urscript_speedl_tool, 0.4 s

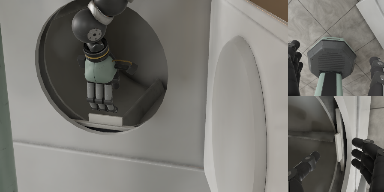R -87 414 1140, 15 87 46, -28 49 -83, 60, tips 0 -40 145, 23 38 147, 0 38 147, -23 38 147. L -515 238 994, 0 100 0, 88 0 47, 126, tips 0 76 145, 23 -74 147, 0 -74 147, -23 -74 147. Camera 950, 0 34 94, 100 0 0

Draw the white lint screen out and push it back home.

speedl(in_tool([-0.002, -0.009, 0.015, 0.02, -0.01, -0.04]), a=5) # right
rq_move(133) # right
set_thumb([0.000, 0.000, 0.000]) # right
set_index([0.000, 0.000, 0.000]) # right
set_middle([0.000, 0.000, 0.000]) # right
set_ring([0.000, 0.000, 0.000]) # right
speedl(in_tool([0.000, 0.000, 0.000, 0.00, 0.00, 0.00]), a=5) # left
rq_move(0) # left
set_thumb([0.000, 0.000, 0.000]) # left
set_index([0.000, 0.000, 0.000]) # left
set_middle([0.000, 0.000, 0.000]) # left
set_ring([0.000, 0.000, 0.000]) # left
